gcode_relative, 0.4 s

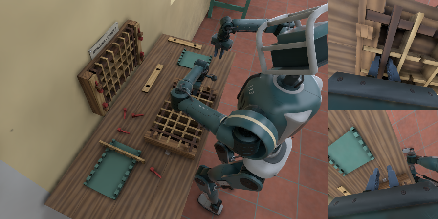R 420 -340 172, 0 0 -100, -100 1 0, 22. L 415 -113 49, 0 0 -100, -26 97 0, 21. Base. Camera 59 678 1039, 35 -47 -81, -79 -61 1

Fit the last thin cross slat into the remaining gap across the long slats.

T2 G91 G1 X0.1 Y-0.1 Z7.6 A0.0 B0.0 C0.0 S20.1
